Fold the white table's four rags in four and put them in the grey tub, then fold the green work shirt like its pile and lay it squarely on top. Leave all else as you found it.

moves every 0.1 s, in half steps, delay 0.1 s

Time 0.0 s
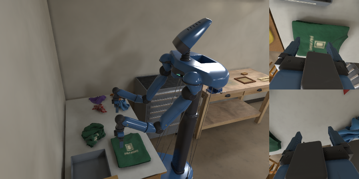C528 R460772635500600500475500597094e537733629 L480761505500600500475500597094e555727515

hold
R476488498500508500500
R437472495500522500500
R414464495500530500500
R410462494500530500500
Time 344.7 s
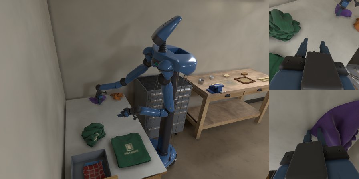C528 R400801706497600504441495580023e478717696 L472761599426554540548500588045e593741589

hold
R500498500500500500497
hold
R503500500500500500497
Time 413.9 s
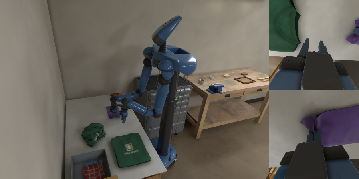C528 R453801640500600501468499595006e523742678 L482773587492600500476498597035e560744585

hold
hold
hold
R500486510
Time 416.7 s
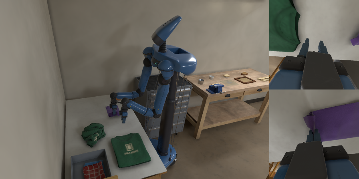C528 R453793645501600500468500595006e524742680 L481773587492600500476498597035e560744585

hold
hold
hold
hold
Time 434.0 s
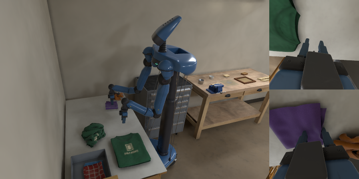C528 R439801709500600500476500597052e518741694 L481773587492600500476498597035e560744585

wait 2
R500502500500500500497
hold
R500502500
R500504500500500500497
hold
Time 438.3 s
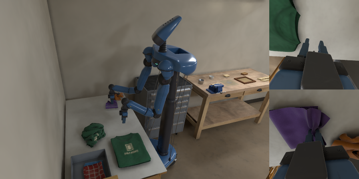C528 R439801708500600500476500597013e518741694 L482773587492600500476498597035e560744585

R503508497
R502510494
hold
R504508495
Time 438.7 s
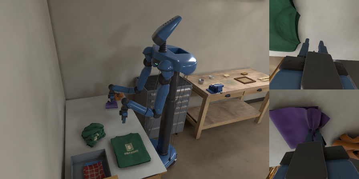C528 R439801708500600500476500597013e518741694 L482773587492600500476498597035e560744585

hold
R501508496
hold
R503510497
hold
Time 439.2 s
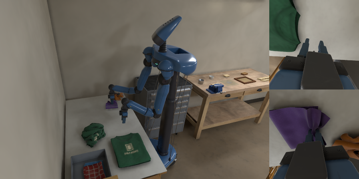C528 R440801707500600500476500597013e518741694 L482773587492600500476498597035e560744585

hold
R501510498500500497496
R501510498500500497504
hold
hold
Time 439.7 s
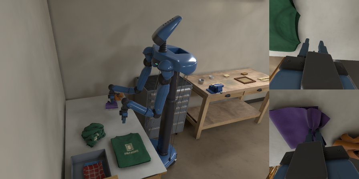C528 R440801707500600500476500597012e518741694 L482773587492600500476498597035e560744585

R501510498500498500504
hold
hold
R502490488
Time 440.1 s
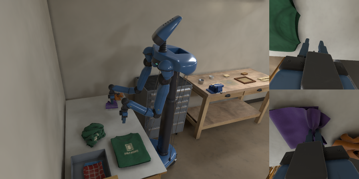C528 R440801707500600500475500597011e518741694 L482773587492600500476498597035e560744585

R505478478
R505470475500502500504
R505468475
R505468471
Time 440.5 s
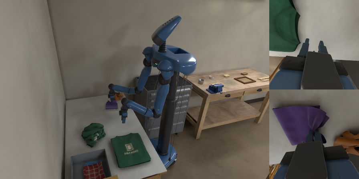C528 R440796703500600500476500597010e520742693 L481773587492600500476498597035e560744585

R505468471
R505470471
R505474471 L500500500
R504486483
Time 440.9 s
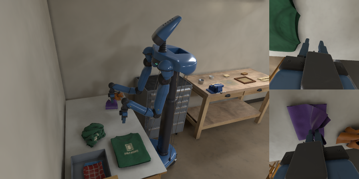C528 R442789697500600500476500597010e520742691 L481773587492600500476498597035e560744585

R502496494
hold
hold
hold
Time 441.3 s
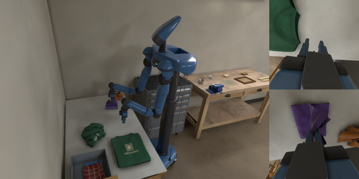C528 R442788695500600500476500597010e521742691 L481773587492600500476498597035e560744585

hold
hold
hold
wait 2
R504482488
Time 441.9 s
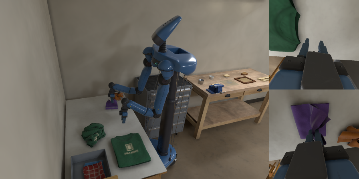C528 R442788695500600500476500597010e521742691 L481773587492600500476498597035e560744585

R507466475500502500500
R510464469500504500500
R511468468498504499500
R509474466498504499500
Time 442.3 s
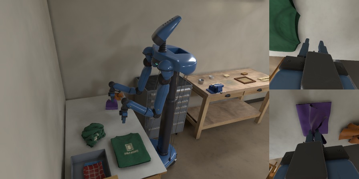C528 R443782691500600500478500597010e521742690 L481773587492600500476498597035e560744585

R508480465
R509486461500502500500
R511488458
R511492455499500504500
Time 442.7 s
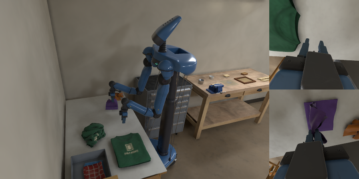C528 R445778683500600500480500598010e522742688 L481773587492600500476498597035e560744585

R510496456497500507500
R511508460493500499500
R511516468491500492500
R505514484493500492500
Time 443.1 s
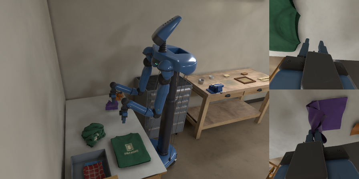C528 R448777673498600498480502598010e524743687 L481773587492600500476498597035e560744585

hold
R500500500
hold
hold
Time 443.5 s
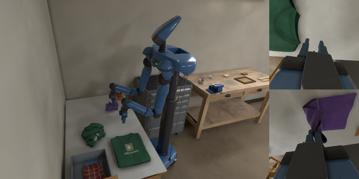C528 R448779671502600495480505598010e523742686 L481773587492600500476498597035e560744585

hold
hold
R499500504
R495504516494500501500
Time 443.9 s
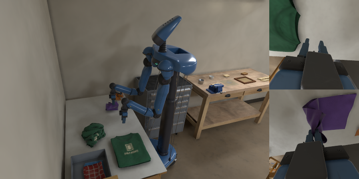C528 R448779671502600495480505598010e523742686 L481773587492600500476498597035e560744585

R492506529488502498500
R491510536487504497500
R489510535487504497500
R491512534487502497500
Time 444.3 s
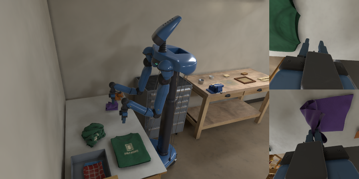C528 R447781677503599487482514597010e523742688 L481773587492600500476498597035e560744585

R492514532487502497500
R492516532485502496500
R493518531485502496500
R493520531485502496500
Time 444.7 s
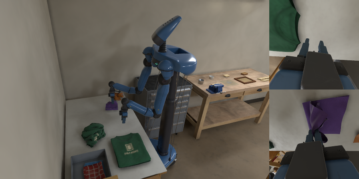C528 R445784685506597476484525596010e520742691 L481773587492600500476498597035e560744585

R495522529485502496500
R493524528484502495500
R493524528483502496500
R494524526483500496500
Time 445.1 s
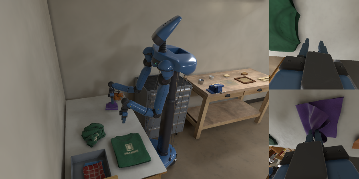C528 R443790691509593463487537592010e516741695 L481773587492600500476498597035e560744585

R494524526483500496500
R494526526485500496500
R494524523485500496500
R497514513
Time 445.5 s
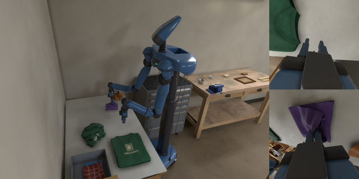C528 R442796697512587452488549586010e511738700 L481773587492600500476498597035e560744585

R499504504497500500500
R500498500
hold
hold
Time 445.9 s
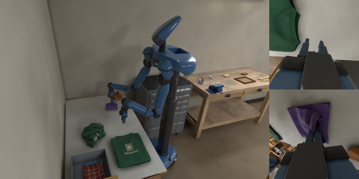C528 R441797698512585449488552585010e509737701 L481773587492600500476498597035e560744585

hold
hold
R499500507494500498500
R500498513491500495500
R500498510494500498500
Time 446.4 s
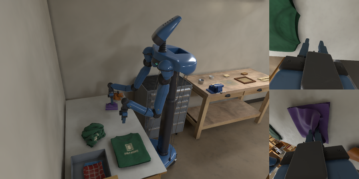C528 R441797698513584448489554584010e508737702 L481773587492600500476498597035e560744585

hold
hold
R500498500
R500498500500500500520
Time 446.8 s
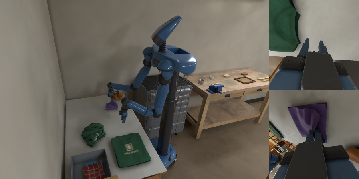C528 R441796700514583446489556582010e507736703 L481773587492600500476498597035e560744585

hold
R500500500
hold
hold
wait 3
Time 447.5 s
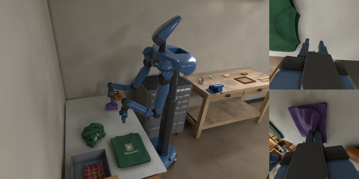C528 R441796700514583446489556582010e507736703 L481773587492600500476498597035e560744585

hold
hold
hold
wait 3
R495496525
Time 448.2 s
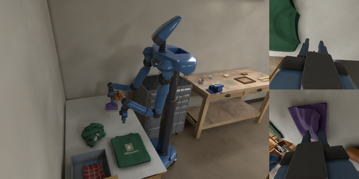C528 R441796700514583446489556582030e507736703 L481773587492600500476498597035e560744585

R489490548
R490482551503500500500
R493478543507500501500
R495466535513500503500
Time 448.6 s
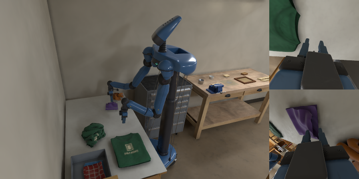C528 R439794709514584447489555583030e504734707 L481773587492600500476498597035e560744585

R496454527521500506500
R498452519525500510500
R498452512527500514500
R498450506530500517500
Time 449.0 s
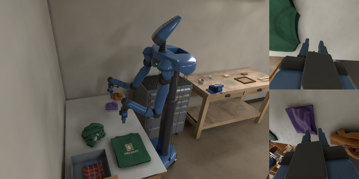C528 R438784714508592461487540591030e506735706 L481773587492600500476498597035e560744585

R500452503530502517500
R501450498530502517500
R501452498529502515500
R500470497517502508500
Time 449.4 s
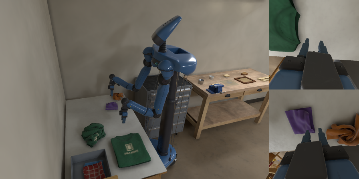C528 R438773715495598483484516597030e513739700 L481773587492600500476498597035e560744585

R500490497
R500500500500500500500
hold
R500498503502500501514 L498498506500500500518
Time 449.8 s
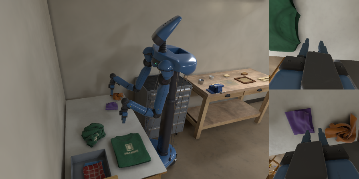C528 R438771714492599488484511598030e515740699 L481773587492600500476498597035e560744585

R499490517505500507500 L484492533500502503500
R499482530508500512500 L468488564501502506500
R500480538508500512500 L461486579502502507500
R501480537509500508500 L459486583502502507500
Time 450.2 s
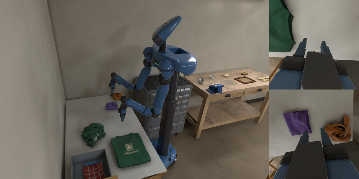C528 R438768719486599493484505599044e516740699 L477771596490599501477497597053e557744586

R502478535511500506500 L460488584503504503500
R504478534511500506500 L465490582503504497500
R503478531509502502500 L466492580501502493500
R506478531507502498500 L467494579500502490500
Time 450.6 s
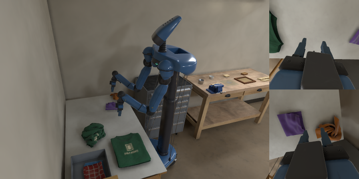C528 R439763727482598500484497599044e517740700 L468769615490599502479496598053e547742591

R506478531507502501500 L466494580499504492500
R505478529509502505500 L465494582499504494500
R506478528511500506500 L467496582499502494500
R507476526511500506500 L469498580499502492500
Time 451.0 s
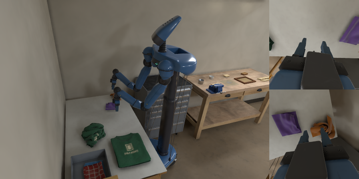C528 R440758733480598506486491599044e515740702 L460768633496600501481498598053e533736600

R508476525508502506500 L469498580501504493500
R508476522507502508500 L467500582504504498500
R508476522505500509500 L468502584504504501500
R508476522505500509500 L468502584503504503500
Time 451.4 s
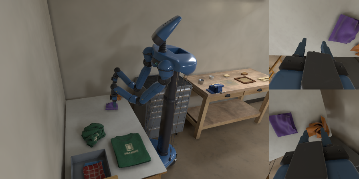C528 R442753739475596512487484598044e517740702 L453769651500600501483499599053e522728610

R509476520507500508500 L468502584503504503500
R511476519507500508500 L469504583504504501500
R512476517507500508500 L469506580506504502500
R511476514507500508500 L470508576506504502500
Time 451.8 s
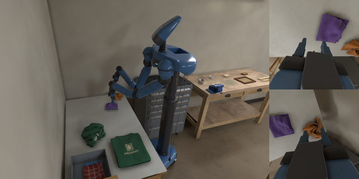C528 R444748743468594516488479597044e518740703 L446770670500600503486497599053e514716622

R507484511 L481504549
R502494504502500501500 L492500517
hold
hold
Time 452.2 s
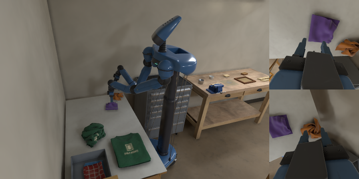C528 R445745745466592518489477597044e519741703 L443771678500600505487495599053e508705629

hold
hold
R500504500 L502504501
R500516500e501516498 L502514501e500514500
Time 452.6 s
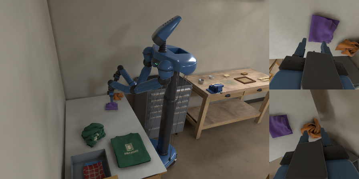C528 R445745745466592519489476596044e519741703 L443771678499600505487495599053e508706628

R500530500e500532500 L500530500e500532500
R500544500e501542498 L498544499e499540502
R500550500e505544497 L498552499e499538502
R500546500e505542497 L500546500e499538502
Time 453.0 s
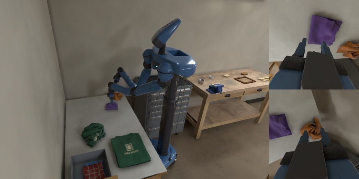C528 R445753745466592519489476597044e520746703 L443779678499600505487495599053e508711629

R501538498e501540498 L500538500e502540501
R501536498e500540500 L502536501e502540501
R502532501e497540500 L503532500e502542501
R500520500e492532504 L500520500e503538500
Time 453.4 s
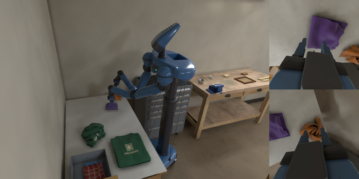C528 R445762745466592519489476597044e520755702 L443788678499600505487495599053e508720629

hold
R500500500
hold
hold
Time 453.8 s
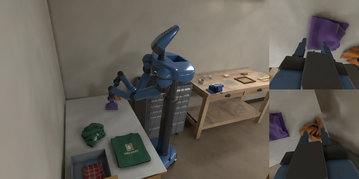C528 R445764745466592519489476597044e519759703 L443789678499600505487495599053e508725628

hold
L500522500
L497544503500502500500
L496552505
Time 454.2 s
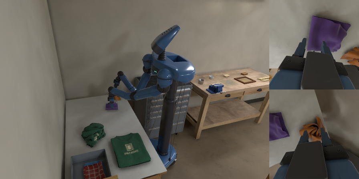C528 R445764745466592518489476597044e519759703 L443793678499600505488495599053e508724629

L497548503
L500528500499500502500
L500508500
hold
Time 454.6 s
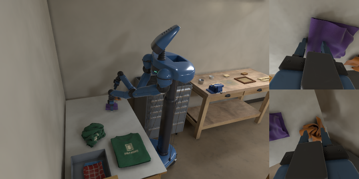C528 R445764745466592518489476597044e519759703 L442801679499600505488495599053e504717631

hold
L500500500500500500497
hold
hold
